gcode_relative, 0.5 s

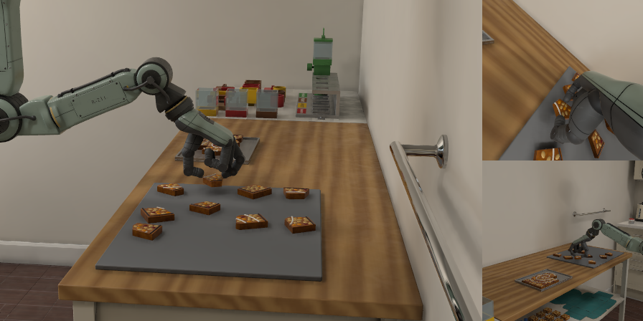R 513 -71 38, 0 0 -100, 99 -15 0, 22, tips 23 28 129, 23 84 131, 8 52 81, -13 49 72. Base. Camera 331 -1643 513, 15 95 -26, 99 -15 1

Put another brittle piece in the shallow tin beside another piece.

G91 G1 X38.0 Y112.3 Z7.8 A0.0 B-0.2 C16.2 S6.9
M100 (middle) 0.0 0.5 -2.5
M100 (ring) 0.0 0.8 -2.4
